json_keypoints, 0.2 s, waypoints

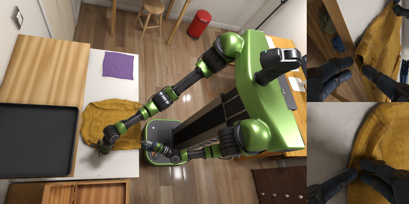R 662 167 819, 28 -13 -95, 0 -99 14, 3, tips 0 -9 142, 12 11 145, -12 11 144. L 380 140 809, 78 -28 -56, 45 -38 81, 15, tips 0 16 145, 12 -15 147, -12 -17 147. Base. Camera 629 365 2041, -24 -40 -89, -97 3 25
{"right": {"points": [629.0, 183.2, 933.1, 662.2, 178.5, 817.3, 662.3, 155.8, 820.5], "thumb": [0.0, -9.0, 141.8], "index": [11.5, 11.5, 144.5], "middle": [-11.5, 10.6, 144.3]}, "left": {"points": [287.1, 173.8, 876.4, 388.2, 133.4, 823.0, 372.7, 146.6, 794.9], "thumb": [0.0, 15.8, 145.3], "index": [11.5, -15.5, 146.5], "middle": [-11.5, -16.5, 146.8]}, "base": [0.0, 0.0, 0.000]}

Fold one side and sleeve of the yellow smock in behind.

{"right": {"points": [627.6, 181.4, 932.7, 662.5, 175.9, 817.6, 662.7, 156.1, 820.3], "thumb": [0.0, 8.0, 133.8], "index": [11.5, -3.5, 138.5], "middle": [-11.5, -3.4, 138.3]}, "left": {"points": [287.6, 170.7, 878.7, 386.0, 134.7, 819.4, 377.1, 142.4, 803.3], "thumb": [0.0, 1.8, 139.3], "index": [11.5, -3.5, 142.5], "middle": [-11.5, -4.5, 142.8]}, "base": [0.3, 0.0, 0.000]}
